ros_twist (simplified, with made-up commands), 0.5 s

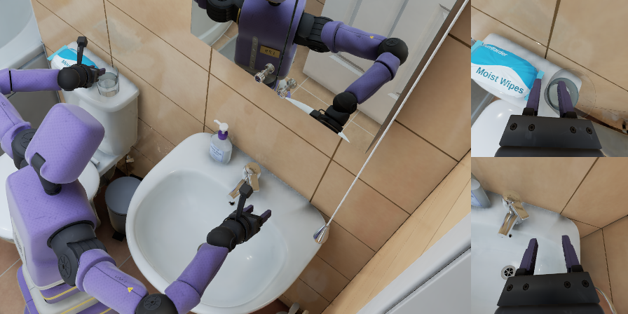R 491 -228 295, 81 29 -51, 51 -77 38, 39. L 338 460 181, 61 50 -62, 67 -74 7, 27. Camera 42 -630 1494, 34 40 -85, 86 -50 11

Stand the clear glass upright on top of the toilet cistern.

right_twist: {linear: {x: 0.000, y: 0.000, z: 0.000}, angular: {x: 0.00, y: 0.00, z: 0.00}}
right_gripper: {position: 0.039}
left_twist: {linear: {x: -0.045, y: -0.036, z: 0.096}, angular: {x: 0.00, y: 0.00, z: 0.00}}
left_gripper: {position: 0.026}
